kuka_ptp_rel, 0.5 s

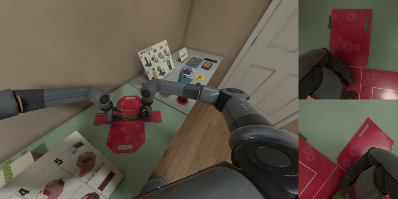R joints 54 54 -62 94 -99 78 -29, 510 -66 26, 12 70 -70, -20 -68 -71, 0, tips 16 39 123, 24 52 125, 6 54 124, -14 43 56. L joints 88 53 -104 90 -78 54 -11, 553 62 28, 35 -61 -71, 35 -62 70, 12, tips 17 -32 123, 25 -61 124, 6 -60 125, -13 -40 67. Torso joints 628. Base. Head -16 46. Camera 125 -22 564, 67 -19 -72, -28 -96 0

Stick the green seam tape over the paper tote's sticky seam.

R: PTP_REL {A1 -0.07, A2 0.18, A3 0.02, A4 0.34, A5 -0.04, A6 -0.04, A7 0.16}
R: SET_thumb({thumb_x 1.0, thumb_y -0.4, thumb_z 0.3})
L: PTP_REL {A1 -0.20, A2 5.96, A3 0.80, A4 1.59, A5 1.24, A6 1.46, A7 -4.85}
L: GRIP(22.7)
L: SET_middle({middle_x 0.0, middle_y 1.8, middle_z -0.5})
